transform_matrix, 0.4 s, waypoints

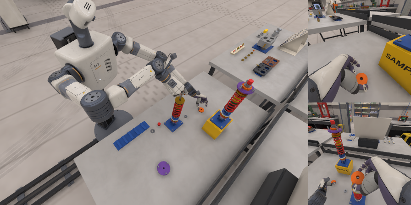R 611 98 391, 24 52 -82, 91 -42 0, 28, tips 15 17 124, 16 74 126, 6 45 64, -10 42 57, -22 42 52. L 758 338 48, 47 -32 -82, -57 -82 0, 41, tips 15 -8 125, 15 -85 125, 7 -44 74, -10 -40 66, -21 -39 60. Base. Camera 721 -456 987, -28 54 -80, 87 49 3
right matrix: 0.344 0.908 0.239 0.611 0.747 -0.419 0.516 0.098 0.568 0.001 -0.823 0.391; gripper: 0.028; thumb: 0.015 0.017 0.124; index: 0.016 0.074 0.126; middle: 0.006 0.045 0.064; ring: -0.010 0.042 0.057; little: -0.022 0.042 0.052
left matrix: 0.674 -0.571 0.470 0.758 -0.470 -0.821 -0.323 0.338 0.570 -0.003 -0.822 0.048; gripper: 0.041; thumb: 0.015 -0.008 0.125; index: 0.015 -0.085 0.125; middle: 0.007 -0.044 0.074; ring: -0.010 -0.040 0.066; little: -0.021 -0.039 0.060
base: 0.000 0.000 0.000

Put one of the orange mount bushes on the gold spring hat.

right matrix: 0.344 0.907 0.241 0.611 0.745 -0.420 0.517 0.098 0.571 0.002 -0.821 0.342; gripper: 0.013; thumb: 0.016 0.024 0.123; index: 0.016 0.067 0.125; little: -0.021 0.041 0.053
left matrix: 0.673 -0.571 0.470 0.758 -0.471 -0.821 -0.323 0.337 0.570 -0.003 -0.821 0.049; gripper: 0.042; thumb: 0.015 -0.008 0.124
